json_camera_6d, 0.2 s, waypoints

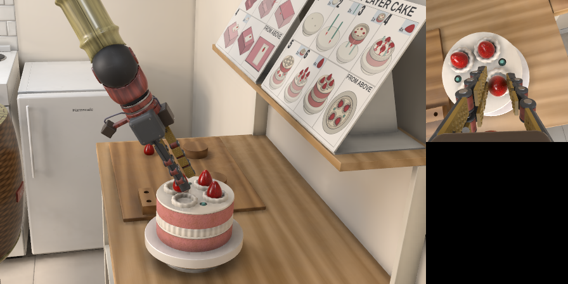R -64 72 1155, 42 77 48, 6 50 -86, 30. Base. Camera 1611, 4 -92 -38
{"arm": {"position": [-0.064, 0.072, 1.155], "rotation": [0.906, -0.389, -0.166, 0.058, 0.503, -0.862], "gripper": 0.030}, "base": [0.000, 0.000, 0.000]}

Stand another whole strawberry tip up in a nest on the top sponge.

{"arm": {"position": [-0.061, 0.083, 1.161], "rotation": [0.903, -0.395, -0.169, 0.058, 0.501, -0.864], "gripper": 0.027}, "base": [0.000, 0.000, 0.000]}
